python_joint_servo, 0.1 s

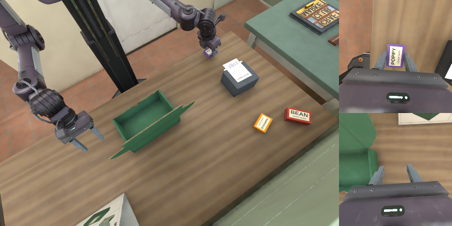R joints -12 5 7 110 -29 -70 23, 469 -244 140, 43 2 -90, 5 -100 0, 60. L joints -18 4 16 99 30 -78 50, 317 435 50, -1 26 -97, 100 6 0, 44. Torso joints 901. Base. Camera 786 -39 732, -39 15 -91, 54 84 -9
right.servo_j([-0.217, 0.095, 0.114, 1.915, -0.506, -1.223, 0.401])
right.gripper.move(0.060)
left.servo_j([-0.317, 0.067, 0.282, 1.727, 0.523, -1.357, 0.865])
left.gripper.move(0.044)
torso.move(0.901)
base.move(0.000, 0.000, 0.000)

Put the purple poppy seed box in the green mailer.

right.servo_j([-0.216, 0.092, 0.116, 1.914, -0.509, -1.223, 0.400])
left.servo_j([-0.365, 0.160, 0.226, 1.885, 0.581, -1.513, 0.878])
left.gripper.move(0.041)
